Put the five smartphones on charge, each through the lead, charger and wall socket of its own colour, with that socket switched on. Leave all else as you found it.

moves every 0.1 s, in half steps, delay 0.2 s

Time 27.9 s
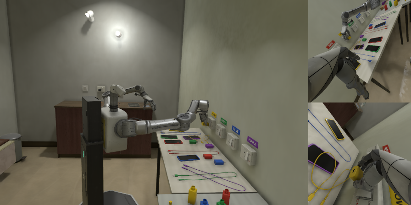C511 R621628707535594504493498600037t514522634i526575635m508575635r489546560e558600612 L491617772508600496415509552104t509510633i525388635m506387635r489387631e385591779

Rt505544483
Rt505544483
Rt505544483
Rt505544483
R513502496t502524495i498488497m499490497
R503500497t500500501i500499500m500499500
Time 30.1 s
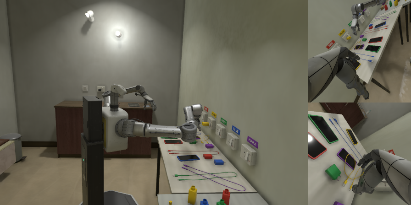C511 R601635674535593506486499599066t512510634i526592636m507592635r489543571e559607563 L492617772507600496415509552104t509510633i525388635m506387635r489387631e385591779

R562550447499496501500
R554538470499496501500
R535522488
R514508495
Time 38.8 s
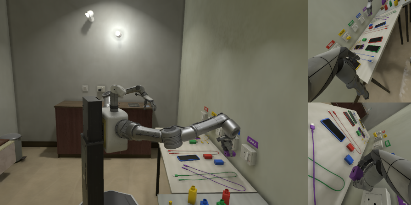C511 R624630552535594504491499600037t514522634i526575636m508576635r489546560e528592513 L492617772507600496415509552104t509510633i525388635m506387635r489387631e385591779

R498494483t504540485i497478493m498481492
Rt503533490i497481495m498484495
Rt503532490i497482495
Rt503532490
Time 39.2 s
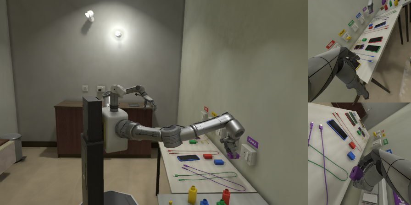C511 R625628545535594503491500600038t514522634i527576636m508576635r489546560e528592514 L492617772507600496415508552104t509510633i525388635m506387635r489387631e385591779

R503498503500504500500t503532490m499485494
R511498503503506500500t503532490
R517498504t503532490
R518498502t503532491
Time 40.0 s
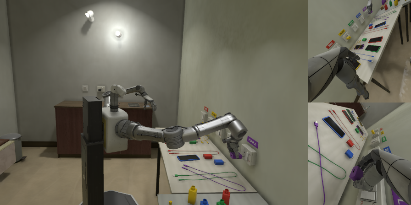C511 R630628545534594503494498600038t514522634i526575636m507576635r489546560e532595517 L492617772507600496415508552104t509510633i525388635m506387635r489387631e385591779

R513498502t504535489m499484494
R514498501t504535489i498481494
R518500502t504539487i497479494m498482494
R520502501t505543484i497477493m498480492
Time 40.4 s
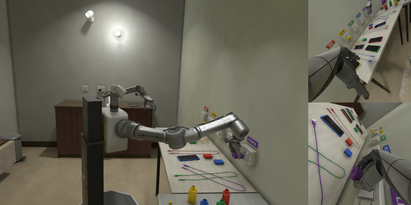C511 R632628545534594503494498600038t514522634i526575636m508576635r489546560e536596521 L492617772507600496415509552104t509510633i525388635m506387635r489387631e385591779

R518500502500500497500t505545483i496476493m498479492
R518502502t505544483i496476492
R520502501t505544483
R518502502t505544483m499479491
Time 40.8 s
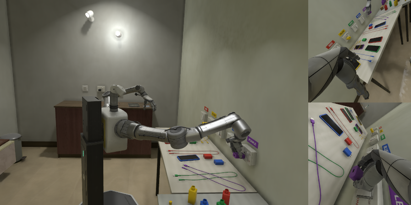C511 R634628546534594503494498600037t514522634i526576636m507576635r489546560e539597524 L492617772508600496415509552104t509510633i525388635m506387635r489387631e385591779

R515502502t505544483
R515502502t505544483
Rt505543483
Rt505543483
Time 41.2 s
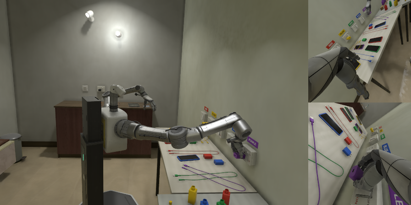C511 R635628545534594503495498600037t514523634i526576636m507576635r489546560e540597525 L492617772508600496415509552104t509510633i525388635m506387635r489387631e385591779

Rt505544483
R510500502t502523495i498487497m499489497
R501498501499500499500t500499500i500499500m500499500
R497498500500502500500i500501500m500501500
hold
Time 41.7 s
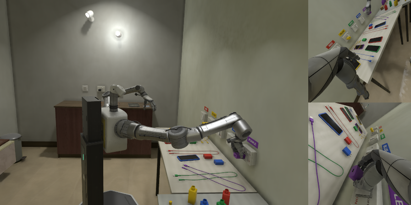C511 R635628546534594503495499600038t514522634i527576636m508576635r489546560e539597524 L492617772508600496415509552104t509510633i525388635m506387635r489387631e385591779

R490494498t500501500i500501500m500501500
R477486499i500502500m500501500
R463478498t500498500i500505500m500505500r500500501
R449470497t499495500i499508500m500508500r500498505
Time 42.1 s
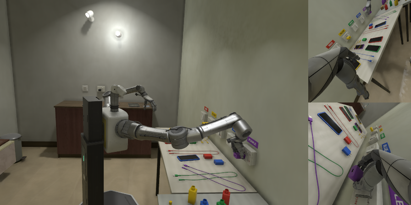C511 R635628546534594503495499600043t513519634i527577636m508578635r489546560e537596522 L492617772507600496415508552104t509510633i525388635m506387635r489387631e385591779

R444476516t499493500i499510500m499510500r500497507
R447490548500500500500t499493500i499510500m499510500r500497507
R455504581m499506500r500499506
R462514604500502500500r500500504e483482491
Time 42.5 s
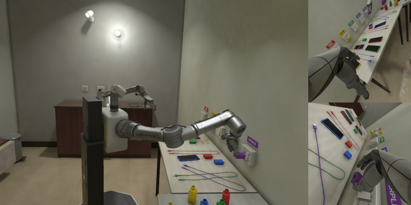C511 R625623548534594502496499600058t512513634i526587636m507588635r489544566e526590513 L492617771507600496415509552104t509510633i525388635m506387635r489387631e385591779

R464520616
R464520619r500500501
R464520619503502500500r500500501
R466520620
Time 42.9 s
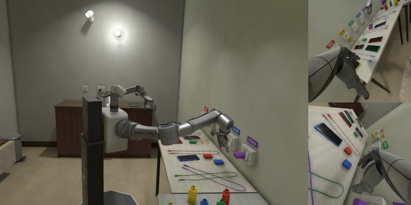C511 R617627569534594501497500600066t512510634i525592636m507592635r489543570e524588511 L492617772507600496415508552104t509510633i525388635m506387635r489387631e385591779

R467520619
R466522620501502499500
R464520619
R466520617501502499500
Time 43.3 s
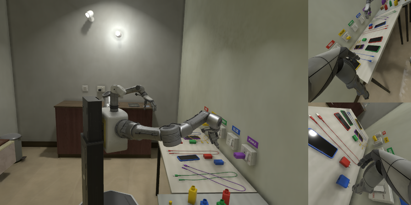C511 R610632594534594501498500600066t512510634i525592636m506592635r489543571e530593515 L492617772507600496415508552104t509510633i525388635m506387635r489387631e385591779

R466520617e551532548
R466520617500502500500
R464520616
R464522616501502499500
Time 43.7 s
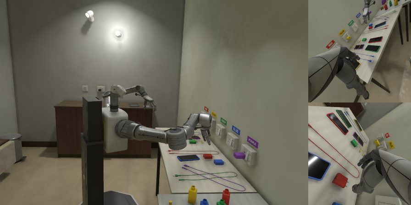C511 R603636620534594500500500600066t512510634i525592636m506592635r489543571e540600525 L492617772507600496415508552104t509510633i525388635m506387635r489387631e385591779

R466522614
R466520614501502499500
R464520616
R464520616
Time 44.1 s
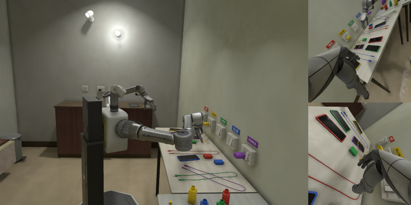C511 R595641645534594499502500600066t512510634i525592636m506592635r489543571e551608541 L492617772507600496415508552104t509510633i525388635m506387635r489387631e385591779

R466520612501502499500
R468518605
R474516588500502500500e520518585
R480512564
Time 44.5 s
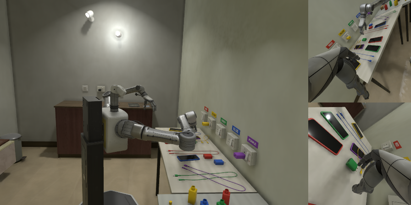C511 R588646669534594498504500600066t512510634i525592636m506592635r489543571e559616562 L492617772507600496415508552104t509510633i525388635m506387635r489387631e385591779

R488506538501500499500
R494502514
hold
hold
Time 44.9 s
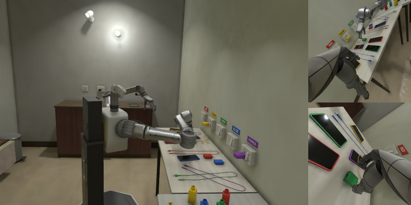C511 R585649682534594498504501600066t512510634i525592636m506592635r489543571e561617571 L492617772507600496415509552104t509510633i525388635m506387635r489387631e385591779

hold
hold
hold
R500498494
hold
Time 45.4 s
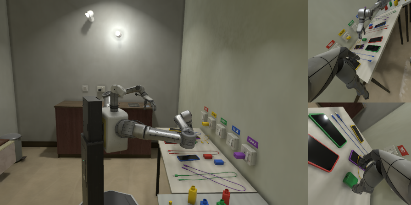C511 R585648682534594498504500600066t512510634i525592636m506592635r489543571e561617571 L492617772507600496415509552104t509510633i525388635m506387635r489387631e385591779

hold
hold
R502510496
R504522496
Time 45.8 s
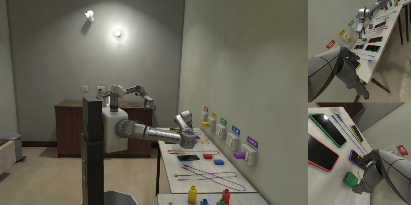C511 R585648681534594498504500600066t512510634i525592636m506592635r489543571e560617571 L492617772507600496415509552104t509510633i525388635m506387635r489387631e385591779

R509536495
R513544496
R516546497
R513544496
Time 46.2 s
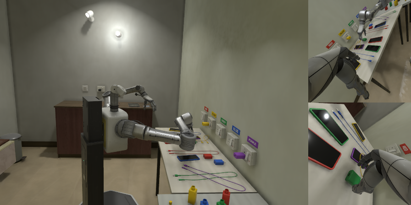C511 R587655681534594498504500600066t512510634i525592636m506592635r489543571e560621570 L492617772507600496415509552104t509510633i525388635m506387635r489387631e385591779

R510532496
R507522496
hold
R502504496500500500500
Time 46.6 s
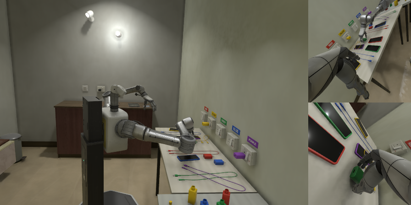C511 R589663681534594499504500600066t512510634i525592636m506592635r489543571e559625570 L492617772507600496415509552104t509510633i525388635m506387635r489387631e385591779

Ri501500499
R501504499500500500500
R500504497
Rt500502500i500498500m500498500
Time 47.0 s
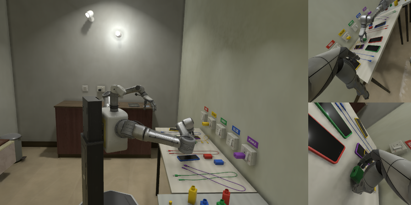C511 R589663681534594499504499600066t512510634i526592635m506592635r489543571e559626570 L492617772507600496415509552104t509510633i525388635m506387635r489387631e385591779

Rt501505500i500494501m500495500
R500502497
Rt501504500m500495500
Rt501504500m500495500
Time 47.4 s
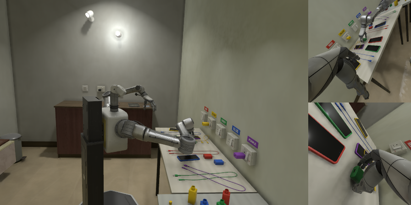C511 R589663681535594500504499600059t513514634i525591635m506588635r489543571e559626570 L492617772508600496415509552104t509510633i525388635m506387635r489387631e385591779

Rt501504500m500495500
Rt501504500m500495500
Rt501504500i500495500m500495500
Rm500495500
